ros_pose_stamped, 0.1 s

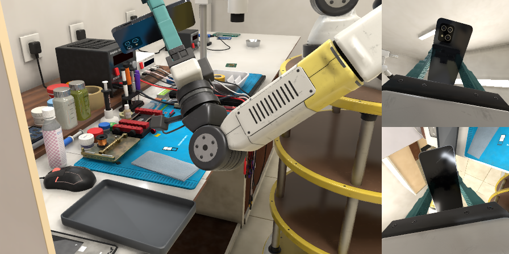R 658 7 1089, -4 77 -64, -40 -60 -69, 75. L 658 26 1073, 4 -77 64, 40 60 69, 75. Camera 895 701 1186, -36 -84 -41, -92 40 -2
right_pose: {position: {x: 0.6584, y: 0.0071, z: 1.0885}, orientation: {x: -0.889, y: 0.174, z: 0.104, w: 0.411}}
right_gripper: {position: 0.0747}
left_pose: {position: {x: 0.6578, y: 0.0257, z: 1.0727}, orientation: {x: 0.410, y: 0.105, z: -0.176, w: 0.889}}
left_gripper: {position: 0.0745}

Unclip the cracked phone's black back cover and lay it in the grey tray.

right_pose: {position: {x: 0.6586, y: 0.0066, z: 1.0893}, orientation: {x: -0.888, y: 0.174, z: 0.104, w: 0.412}}
right_gripper: {position: 0.0649}
left_pose: {position: {x: 0.6582, y: 0.0338, z: 1.0659}, orientation: {x: 0.410, y: 0.106, z: -0.176, w: 0.889}}
left_gripper: {position: 0.0645}
